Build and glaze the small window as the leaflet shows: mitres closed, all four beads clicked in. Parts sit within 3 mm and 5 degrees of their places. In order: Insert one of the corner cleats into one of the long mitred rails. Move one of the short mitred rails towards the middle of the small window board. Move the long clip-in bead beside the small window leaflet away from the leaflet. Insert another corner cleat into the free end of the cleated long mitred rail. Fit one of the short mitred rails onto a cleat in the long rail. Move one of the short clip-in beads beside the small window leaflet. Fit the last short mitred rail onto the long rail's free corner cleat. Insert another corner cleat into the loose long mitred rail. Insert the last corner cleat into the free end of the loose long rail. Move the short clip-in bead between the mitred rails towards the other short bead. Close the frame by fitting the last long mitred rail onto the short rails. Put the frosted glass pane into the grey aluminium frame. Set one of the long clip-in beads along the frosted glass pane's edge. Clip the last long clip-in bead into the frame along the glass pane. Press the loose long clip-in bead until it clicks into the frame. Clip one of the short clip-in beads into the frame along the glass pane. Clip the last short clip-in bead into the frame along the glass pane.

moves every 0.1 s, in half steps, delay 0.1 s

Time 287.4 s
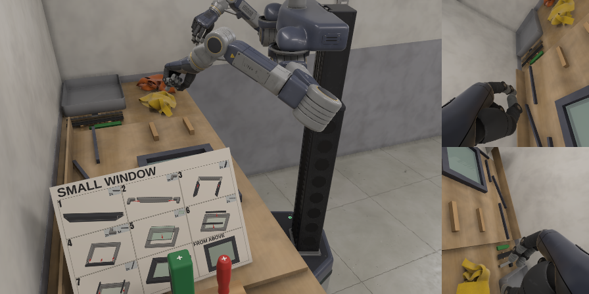C531 R475606657458591508452486413033t515522624i524571625m507571625r490540566l479539560e559609706 L467607504460591486558513420000t533422595i529390621m506460564r490462558l478463554e559594453

L533492511501522502500
hold
hold
L502500499502500499500
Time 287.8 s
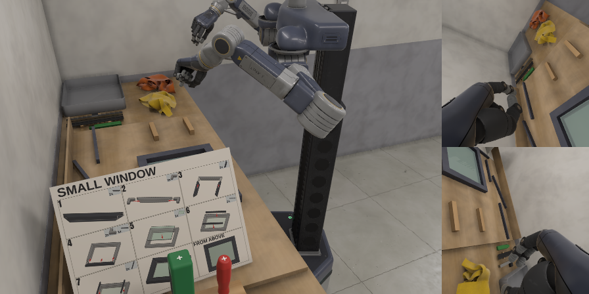C531 R475606657458591508452486413033t515522624i524571625m507571625r490540566l479539560e559609706 L473605506458590492546514412000t533422595i529390621m506460564r490462558l478463554e563599454

hold
B500500503
B500500513
B500500528
